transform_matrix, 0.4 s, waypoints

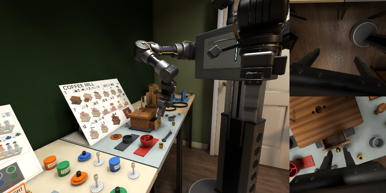R 377 -214 936, 14 -24 -96, -87 -50 0, 34. L 460 311 1129, 0 0 -100, -91 -41 0, 110. Base. Camera 809 472 1227, -42 -89 -19, -90 44 -4
right matrix: 0.476 -0.869 0.137 0.377 -0.835 -0.496 -0.239 -0.214 0.276 -0.001 -0.961 0.936; gripper: 0.034
left matrix: 0.415 -0.910 0.001 0.460 -0.910 -0.415 0.000 0.311 0.001 -0.001 -1.000 1.129; gripper: 0.110
base: 0.000 0.000 0.000

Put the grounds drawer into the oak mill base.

right matrix: 0.592 -0.785 0.181 0.376 -0.750 -0.619 -0.232 -0.213 0.294 0.002 -0.956 0.931
left matrix: 0.415 -0.910 0.001 0.460 -0.910 -0.415 0.000 0.310 0.001 -0.001 -1.000 1.130
